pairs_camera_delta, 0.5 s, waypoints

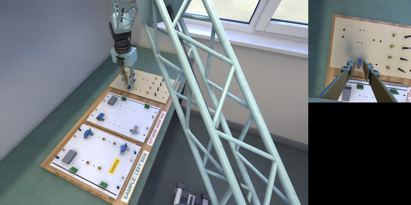R -165 -135 977, 0 63 78, 93 29 -23, 31. Camera 750, 0 -63 -78

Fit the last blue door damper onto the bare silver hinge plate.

position x=-1 y=+13 z=+15 rotation rx=+0.1 ry=+0.4 rz=+0.4
